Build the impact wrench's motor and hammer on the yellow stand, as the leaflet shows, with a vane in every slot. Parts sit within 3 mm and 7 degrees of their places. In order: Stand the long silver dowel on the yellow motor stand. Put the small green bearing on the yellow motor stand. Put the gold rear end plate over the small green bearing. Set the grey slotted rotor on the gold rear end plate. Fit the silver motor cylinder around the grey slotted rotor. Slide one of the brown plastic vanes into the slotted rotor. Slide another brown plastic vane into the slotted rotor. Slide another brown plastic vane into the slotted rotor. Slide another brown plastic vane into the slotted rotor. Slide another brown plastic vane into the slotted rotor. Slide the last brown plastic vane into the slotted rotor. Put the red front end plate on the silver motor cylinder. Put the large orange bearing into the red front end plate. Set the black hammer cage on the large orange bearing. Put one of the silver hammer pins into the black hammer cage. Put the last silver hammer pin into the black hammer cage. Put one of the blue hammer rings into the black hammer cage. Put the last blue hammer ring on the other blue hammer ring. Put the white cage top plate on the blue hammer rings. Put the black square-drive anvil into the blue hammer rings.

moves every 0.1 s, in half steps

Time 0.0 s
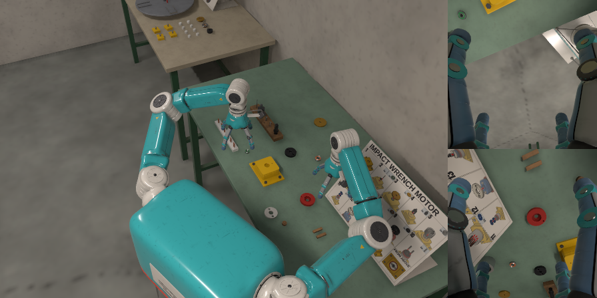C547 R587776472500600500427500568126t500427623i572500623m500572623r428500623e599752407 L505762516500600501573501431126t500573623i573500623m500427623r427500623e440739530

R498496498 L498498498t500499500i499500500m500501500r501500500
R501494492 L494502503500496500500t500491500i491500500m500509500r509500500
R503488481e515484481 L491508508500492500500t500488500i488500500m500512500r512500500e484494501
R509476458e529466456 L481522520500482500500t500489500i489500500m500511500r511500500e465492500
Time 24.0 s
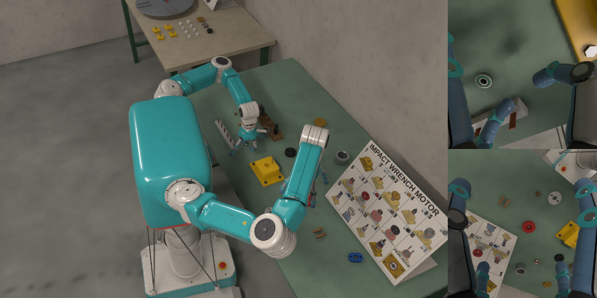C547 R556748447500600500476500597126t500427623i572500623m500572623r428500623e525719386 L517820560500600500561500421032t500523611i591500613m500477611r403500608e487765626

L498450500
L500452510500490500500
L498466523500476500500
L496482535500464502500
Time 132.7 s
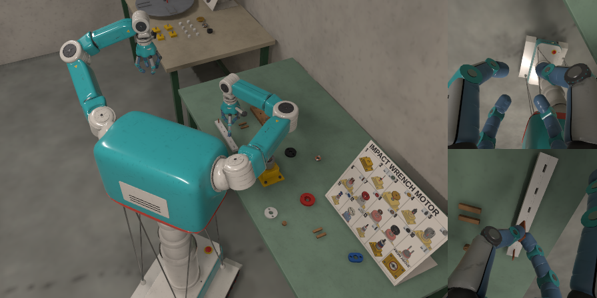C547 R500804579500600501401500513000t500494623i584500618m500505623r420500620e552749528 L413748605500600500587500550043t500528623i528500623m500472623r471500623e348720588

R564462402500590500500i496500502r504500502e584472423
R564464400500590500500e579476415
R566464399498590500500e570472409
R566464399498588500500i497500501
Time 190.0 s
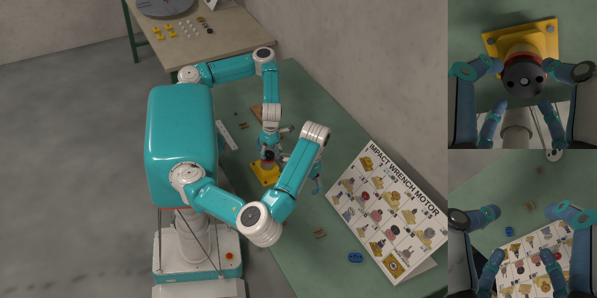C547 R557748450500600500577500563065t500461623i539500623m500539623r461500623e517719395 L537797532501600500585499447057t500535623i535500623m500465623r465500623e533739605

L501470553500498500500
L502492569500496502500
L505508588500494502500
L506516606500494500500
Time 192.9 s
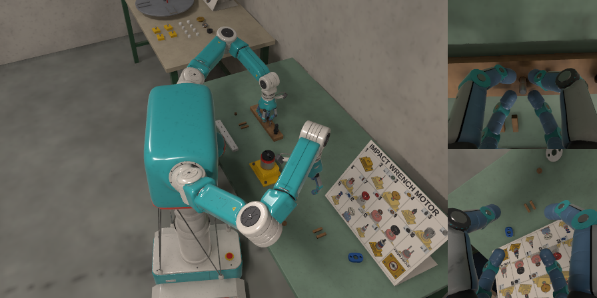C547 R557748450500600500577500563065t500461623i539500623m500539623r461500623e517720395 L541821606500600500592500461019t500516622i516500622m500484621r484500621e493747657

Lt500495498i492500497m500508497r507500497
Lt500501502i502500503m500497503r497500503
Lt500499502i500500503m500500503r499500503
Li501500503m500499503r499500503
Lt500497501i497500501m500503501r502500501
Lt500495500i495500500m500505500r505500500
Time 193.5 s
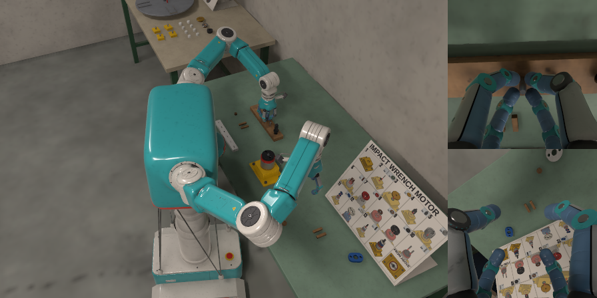C547 R557748450500600500577500563065t500461623i539500623m500539623r461500623e517720395 L541821606500600500592500461012t500513623i513500623m500487623r486500623e493747657

Lt500495500i495500500m500505500r505500500
Lt500495500i494500500m500505500r505500500
Lt500499500i494500500m500502500r505500500
Lt500498499i496500498m500504498r503500499
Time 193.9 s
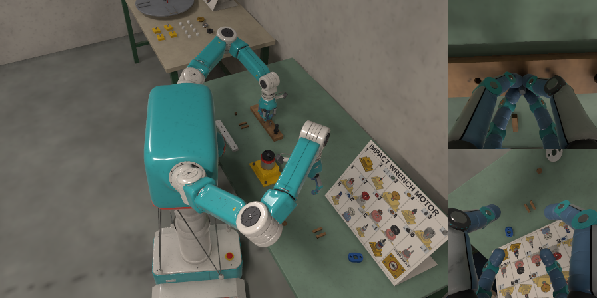C547 R557748450500600500577500563065t500461623i539500623m500539623r461500623e517720395 L541820606500600500592500461005t500509624i508500625m500490624r490500624e493747657

Lt500494496i492500494m500509494r508500495
Lt500491495i487500491m500514492r513500492
Lt500490494i486500491r514500491
Lt500491495i487500492m500513492
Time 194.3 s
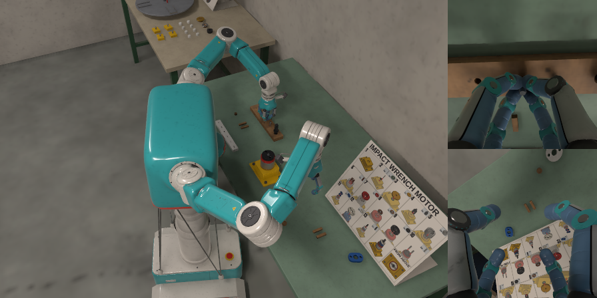C547 R557748450500600500577500563065t500461623i539500623m500539623r461500623e517720395 L541821606500600500592500461003t500508623i507500623m500491623r491500623e493747657

Lr513500492
L500494500m500514492
L500484500i488500493
L498470498
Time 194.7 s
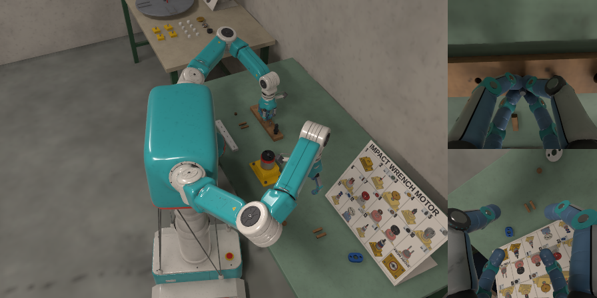C547 R557748450500600500577500563065t500461623i539500623m500539623r461500623e517720395 L541820606500600500592500461003t500507623i507500623m500491623r491500623e493746657

L498456498
L500448498
L498452488
L497458470
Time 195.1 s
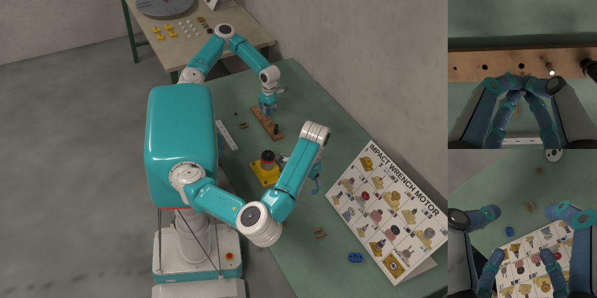C547 R557748450500600500577500563065t500461623i539500623m500539623r461500623e517720395 L541811605500600500592500461003t500507623i507500623m500491623r491500623e492742657

L495466448e530486483
L493470426
L494468406
L493464390498500500500
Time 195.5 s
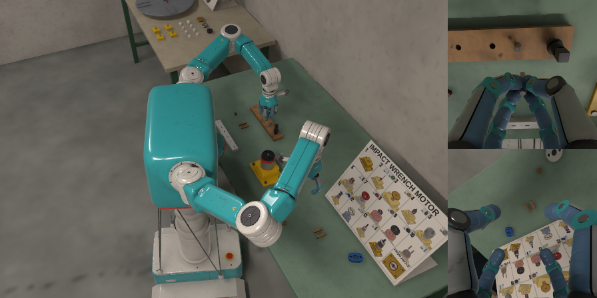C547 R557748450500600500577500563065t500461623i539500623m500539623r461500623e517719395 L540804591500600500592500461003t500507623i507500623m500491623r491500623e502741651

L490462384
L490460384
L490460384e573482414
L491462386e565476408
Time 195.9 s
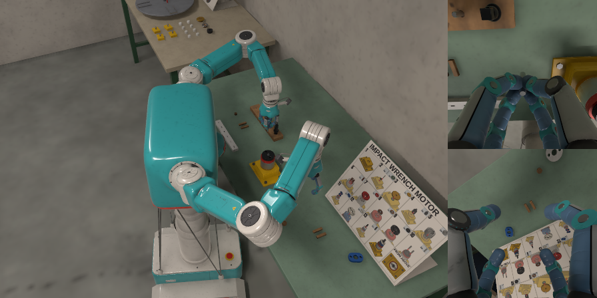C547 R557748450500600500577500563065t500461623i539500623m500539623r461500623e517719395 L538796566500600500592500461003t500507623i507500623m500491623r491500623e518739635

L491462386
L491462388
L490464396
L490468408m499513493r514500492
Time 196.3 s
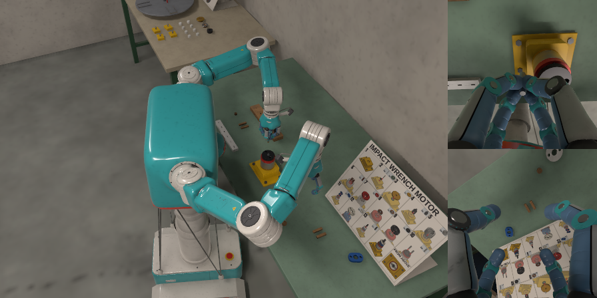C547 R557748450500600500577500563065t500461623i539500623m500539623r461500623e517719395 L537789542500600500592500461003t500507623i507500623m500491623r491500623e530735614

L493476424
L493486438
L494506454
L497524468
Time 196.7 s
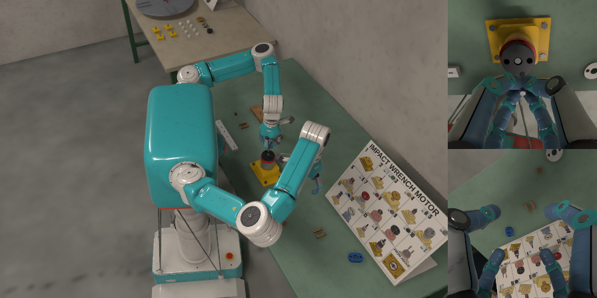C547 R557748450500600500577500563065t500461623i539500623m500539623r461500623e517719395 L536787528500600500592500461003t500507623i507500623m500491623r491500623e533733600

L499528482
L499520494
L498510500
hold
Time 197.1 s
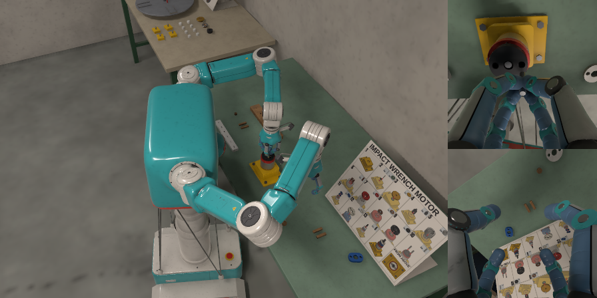C547 R557748450500600500577500563065t500461623i539500623m500539623r461500623e517720395 L536792526500600500592500461003t500507623i507500623m500491623r491500623e534736598

hold
Lm499513493
Lm499513493
L502496502m499513493
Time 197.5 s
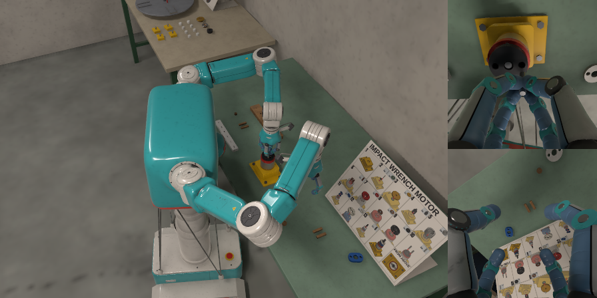C547 R557748450500600500577500563065t500461623i539500623m500539623r461500623e517720395 L536793526500600500592500461003t500507623i507500623m500491623r491500623e534736598

L505496503m499513493
L507498505m499513493
L509498505m498513493
L507500503m498513493
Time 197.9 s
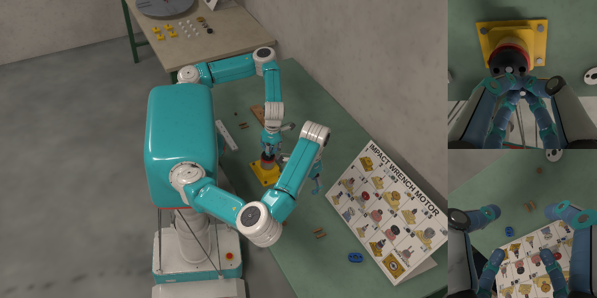C547 R557748450500600500577500563065t500461623i539500623m500539623r461500623e517720395 L538793527500600499592500461003t500507623i507500623m500491623r491500623e534736599

L502504502500500502500i489500494m498513493
L500506500m498513493
L498506500m498513493
L498508500m498513492
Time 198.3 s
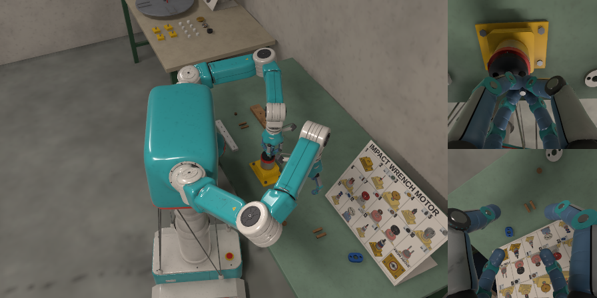C547 R557748450500600500577500563065t500461623i539500623m500539623r461500623e517720395 L538795527499600500592501461003t500507623i507500623m500491623r491500623e534738599

L498508500m498513492
L498504500m498513492
Lm498513493
Lm498513493
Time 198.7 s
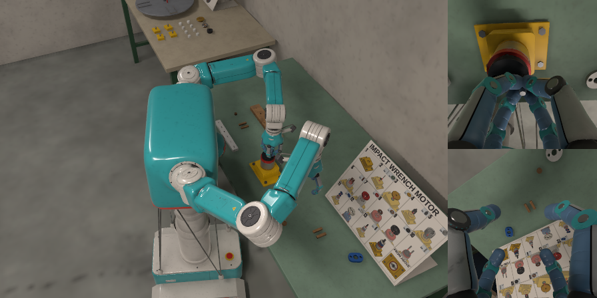C547 R557748450500600500577500563065t500461623i539500623m500539623r461500623e517719395 L538796527499600500592501461003t500508623i507500623m500491623r491500623e534738599

Lm498513493
Lt500494496i491500495m499510495r511500494
Lt500498499i497500498m499503498r504500498
Lt500501500i501500500m500499500r499500500
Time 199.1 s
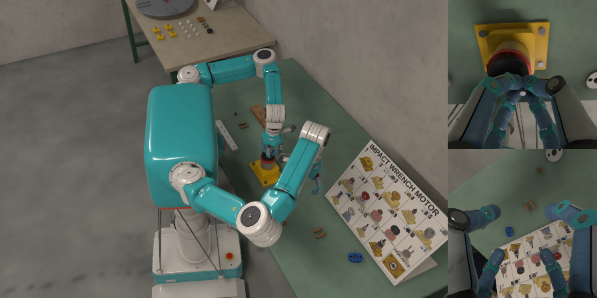C547 R557748450500600500577500563065t500461623i539500623m500539623r461500623e517720395 L538796527499600500592501461003t500508623i508500623m500491623r491500623e534738599

Lt500502500i502500500m500498500r498500500
Lt500503500i503500500m500497500r497500500
Lt500504500i504500500m500496500r496500500
Lt500510500i510500500m500491500r491500500
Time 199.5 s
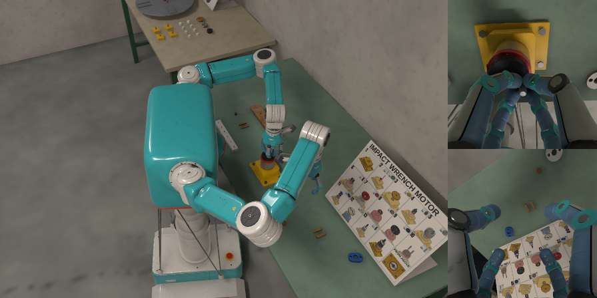C547 R557748450500600500577500563065t500461623i539500623m500539623r461500623e517720395 L538796527499600500592501461010t500511623i510500623m500488623r488500623e534739599

Lr493500500
Lt500506500
hold
L498494500
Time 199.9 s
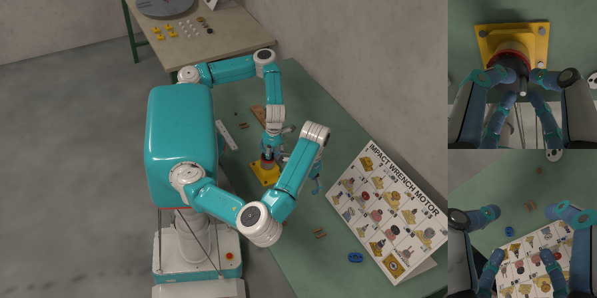C547 R557748450500600500577500563065t500461623i539500623m500539623r461500623e517719395 L538796527499600500592501461025t500519623i519500623m500481623r481500623e534739599

L498482500
L498468500
L499454508
L502448522
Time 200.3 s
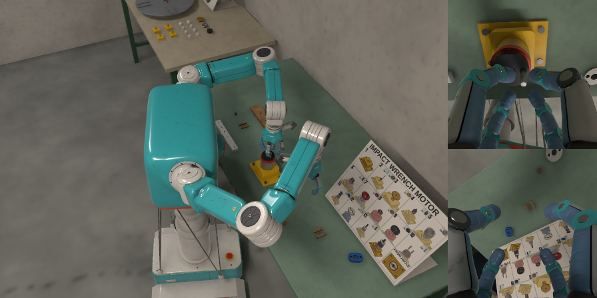C547 R557748450500600500577500563065t500461623i539500623m500539623r461500623e517720395 L538791528499600500592501461026t500520623i519500623m500480623r481500623e534736600

L503466540
L504490558500498500500
L505510578
L508522594502498500500
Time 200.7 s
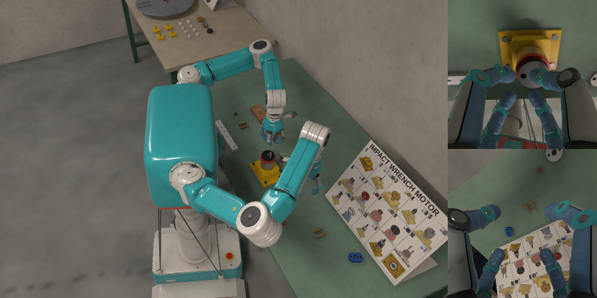C547 R557748450500600500577500563065t500461623i539500623m500539623r461500623e517720395 L539788540499600499592501462026t500520623i519500623m500480623r481500623e530735612

L510530608502498500500
L510534616500498500500
L511534620500498498500
L511532620500498498500
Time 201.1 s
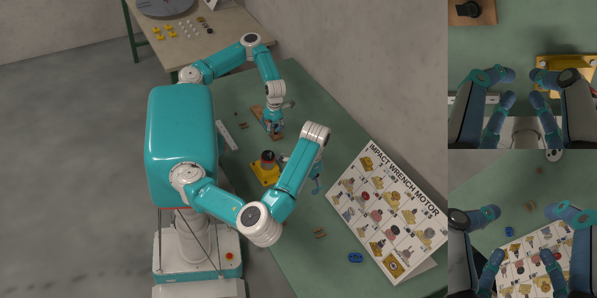C547 R557748450500600500577500563065t500461623i539500623m500539623r461500623e517720395 L542796564500600500593500463026t500520623i519500623m500480623r481500623e520739633

L510532618502496500500e429508585
L509532614e431506571
L509530600e437504558
L506530584500498500500
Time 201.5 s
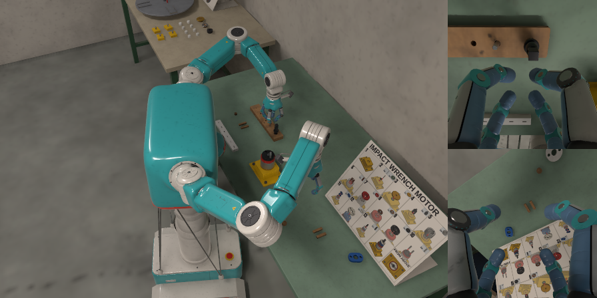C547 R557748450500600500577500563065t500461623i539500623m500539623r461500623e517720395 L544803588500600500594500465026t500520623i519500623m500480623r481500623e505741649

L506538560
L503546538
L501540518
L499524506
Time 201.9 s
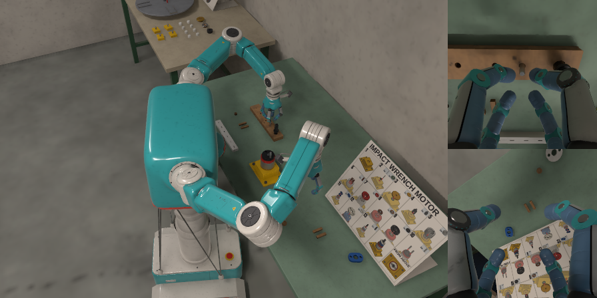C547 R557748450500600500577500563065t500461623i539500623m500539623r461500623e517720395 L545813597500600500594500466026t500520623i519500623m500480623r481500623e500745653

L498510500
L498500498
hold
hold
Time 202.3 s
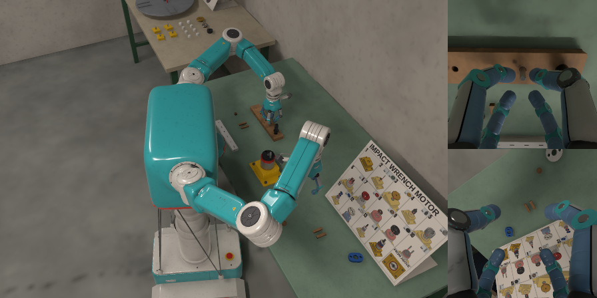C547 R557748450500600500577500563065t500461623i539500623m500539623r461500623e517720395 L545814597500600500594500466026t500520623i519500623m500480623r481500623e500746653

L498504498
L498512498t500495498i493500497m500507497r507500497
L498520500t500498500i498500500m500502500r502500500
L500524502t500494498i492500497m500509497r509500497
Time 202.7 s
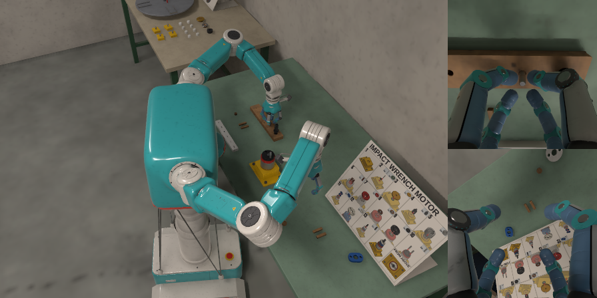C547 R557748450500600500577500563065t500461623i539500623m500539623r461500623e517720395 L545818597500600500594500466020t500517622i516500622m500484622r484500622e501747652

L498520500t500490495i485500492m500515492r515500492
L498512500t500499499i498500499m500503499r502500499
Lt500504502i506500503m500494503r493500503
Lt500508504i510500505m500489505r490500505
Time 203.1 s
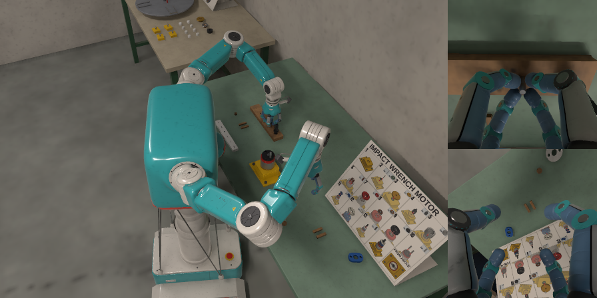C547 R557748450500600500577500563065t500461623i539500623m500539623r461500623e517720395 L545821597500600500594500466015t500515622i513500621m500487621r486500621e501749652

Lt500504502m500493503
Li503500501m500497501r497500501
hold
Lt500496500i495500500m500504500r505500500
hold
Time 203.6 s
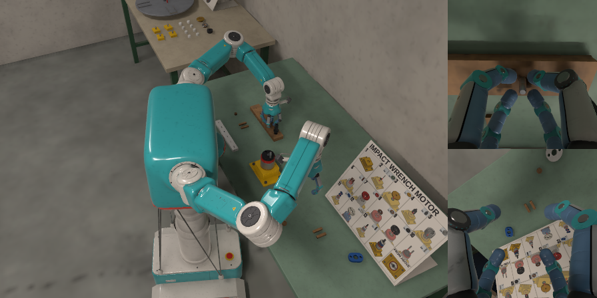C547 R557748450500600500577500563065t500461623i539500623m500539623r461500623e517720395 L545821597500600500594500466019t500516623i517500623m500484623r483500623e501749652

Lt500496500i495500500m500505500r505500500
Lt500496500i494500500m500505500r506500500
Lt500496500i494500500m500505500r506500500
Lt500496501i494500500m500505500r506500500
